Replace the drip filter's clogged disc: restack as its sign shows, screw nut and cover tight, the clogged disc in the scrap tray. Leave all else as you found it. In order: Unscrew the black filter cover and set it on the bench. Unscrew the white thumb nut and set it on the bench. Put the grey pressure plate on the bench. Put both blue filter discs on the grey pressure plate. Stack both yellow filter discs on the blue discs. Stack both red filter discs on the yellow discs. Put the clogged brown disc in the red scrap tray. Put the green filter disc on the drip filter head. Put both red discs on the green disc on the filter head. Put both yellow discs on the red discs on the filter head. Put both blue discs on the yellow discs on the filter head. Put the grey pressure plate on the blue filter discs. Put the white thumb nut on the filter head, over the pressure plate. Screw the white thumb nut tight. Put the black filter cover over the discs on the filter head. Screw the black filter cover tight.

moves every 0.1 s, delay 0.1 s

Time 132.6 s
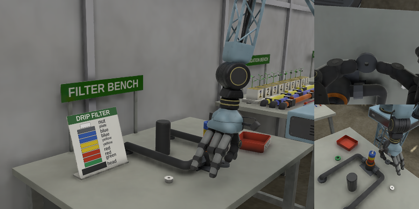C513 R555609483494600493430491429034t500470659i530600674m500527660r470609669e585428497

R501522499
R500513501t500516492i500497502m500475487
R500505501i500497501r500497501
hold
Ri500498501r500497502
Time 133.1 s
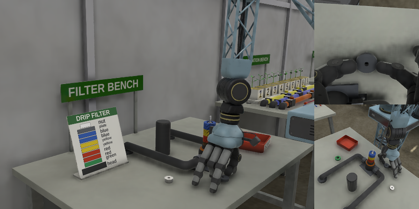C513 R555616483493599493431490429034t500470659i530595676m500527660r470600674e578433496

R500500500r500495502
Rt500513494m500480491r500496502
R500500500500499500500t500505498m500492497r500500499
Rt500499500i500501499m500500501r500504498
Rm500501500
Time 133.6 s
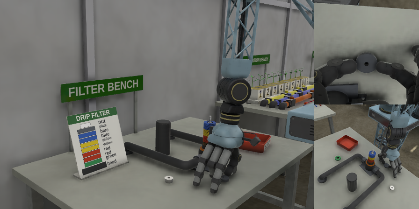C513 R555616483493599493431490428034t500470659i530595676m500527661r470599674e578433496

Rt500498500
Rm500502499
R500500500500501500500t500496500i500513493m500504500r500511494
Rt500496500i500520488m500505500r500516490
Ri500520488r500516489
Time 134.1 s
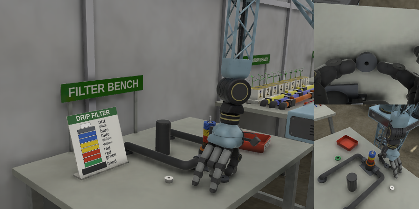C513 R555616483493599493431490429041t500467658i530606670m500531660r470610669e578433495

Ri500516489r500512491
R500498501m500500499r500509492
R500493500t500497501i500506495m500502501r500506495
R500484500i500504497
R500469501501500499500r500502498
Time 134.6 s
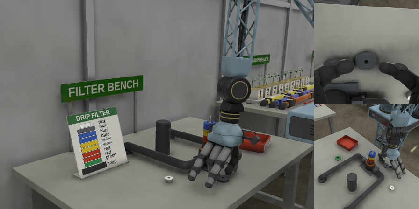C513 R554611483493599493431490429047t500464659i530624657m500534661r470624658e581430496

R500456504
R499448508501500498500m500501500e557468507
R497445513501500498500
R495444519501500498500
R495447527502500498500
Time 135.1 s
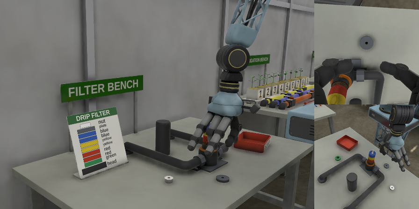C513 R553583490495600496431493428049t500463659i530624657m500535661r470624657e611414498

R492454537502500497500
R490464545502500497500
R489479548502500497500
R491492544502500497500
R493504530
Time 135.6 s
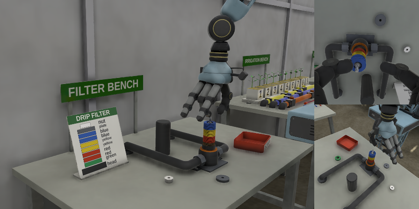C513 R548570512499600499431499428049t500463659i530624657m500535661r470624657e622411501

R496512516502500499500
R499523506
R500532501
R500530500
R500521500
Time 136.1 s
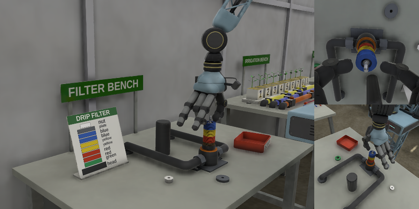C513 R548583515500600500431500428049t500463659i530624657m500535661r470624657e611416507

R500510499
R500504500
hold
hold
R501499500t500501499m500499499
R502499500t500505499m500495499
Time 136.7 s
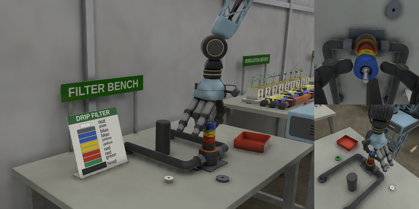C513 R548585515500600500431500428049t500463659i530624657m500535661r470624657e608417508

hold
hold
Rt500502499m500495499
Rt500502499m500498499
Rt500505498i500499501m500495498r500499502
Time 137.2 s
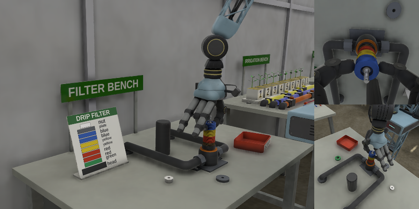C513 R548585515500600500431500428040t500467658i530624657m500530660r470624657e609417508

Rt500508498i500496504m500491497r500496504
R501499501t500509497i500491507m500488495r500493506
R501494501i500491507r500493506
R500486500i500492506m500488495r500492506
R500475499i500492506r500492506
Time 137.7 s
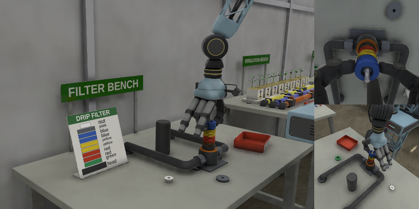C513 R548582515500600500431500428037t500469658i530615665m500530660r470617664e611416507

R500469499i500492505r500492506
R501471497i500492505r500492505
R502478492499501500500i500492505r500492505
R504487478498501501500i500492505r500493504
R507495464498500501500r500493504
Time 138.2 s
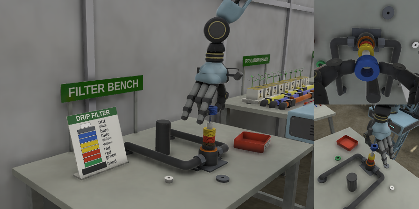C513 R549570512499600500430499428037t500469658i530604672m500530660r470605671e623411501

R509508455498499501500
R509522453498500502500
R508536459498500502500r500497501
R507545467498500502500
R505552476497500501500
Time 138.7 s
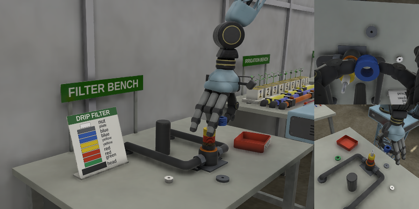C513 R553580490496600497431495428037t500469658i530599675m500530660r470598675e614413498

R504555484498500501500i500500499r500497501
R502555491498500502500
R502551494i500499500
R501540498i500496502
R500529500
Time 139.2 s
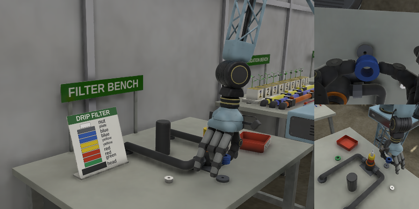C513 R555610483495600494430492429037t500469658i530598675m500530660r470595676e584428496

R500518501500500501500
R501511501
hold
hold
hold
